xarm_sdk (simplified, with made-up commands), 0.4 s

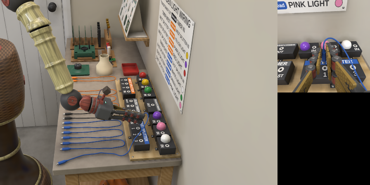R 621 -546 103, 92 -18 -34, -19 -98 0, 11. Base. Camera 234 -1509 831, 32 80 -51, 94 -34 5
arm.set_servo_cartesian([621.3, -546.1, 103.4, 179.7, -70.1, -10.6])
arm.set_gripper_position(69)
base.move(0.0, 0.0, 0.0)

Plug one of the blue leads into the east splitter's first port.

arm.set_servo_cartesian([619.3, -546.4, 83.0, 177.2, -69.9, -8.8])
arm.set_gripper_position(48)
base.move(0.2, 0.1, 0.0)
